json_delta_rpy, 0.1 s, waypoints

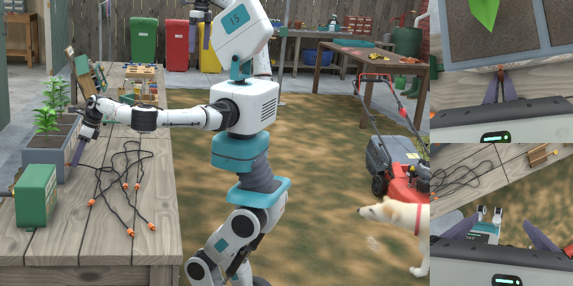R 339 -150 470, 0 0 -100, 0 -100 0, 128. L 547 451 57, 30 19 -93, 53 -85 0, 14. Base. Camera -697 1882 775, 39 -86 -31, -90 -43 6

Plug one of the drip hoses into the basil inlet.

{"right": {"position": {"x": 2.9, "y": 1.7, "z": -0.5}, "rotation": {"roll": -0.1, "pitch": 0.1, "yaw": 0.0}}, "left": {"position": {"x": 20.9, "y": 14.6, "z": -3.9}, "rotation": {"roll": 1.9, "pitch": -3.2, "yaw": -0.1}, "grip": 0.00}, "base": {"forward": -0.1, "left": 0.2, "turn_left": 0.0}}
